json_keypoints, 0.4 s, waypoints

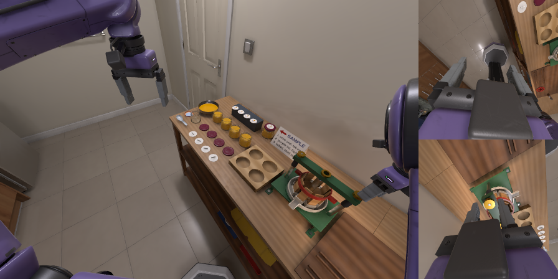R 392 -462 264, 0 -1 -100, -38 93 -1, 44. L 494 228 482, 0 0 -100, 0 -100 0, 94. Base. Camera 131 9 708, 70 8 -71, 11 -99 0
{"right": {"points": [392.0, -460.9, 383.8, 404.2, -491.1, 264.0, 380.3, -432.1, 263.6]}, "left": {"points": [494.0, 228.3, 602.1, 494.0, 171.3, 482.1, 494.0, 285.3, 482.1]}, "base": [0.0, 0.0, 0.000]}

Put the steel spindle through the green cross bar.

{"right": {"points": [300.3, -510.6, 376.9, 305.1, -542.8, 257.1, 293.9, -480.1, 256.7]}, "left": {"points": [493.8, 227.8, 602.3, 493.8, 170.8, 482.3, 493.8, 284.8, 482.3]}}
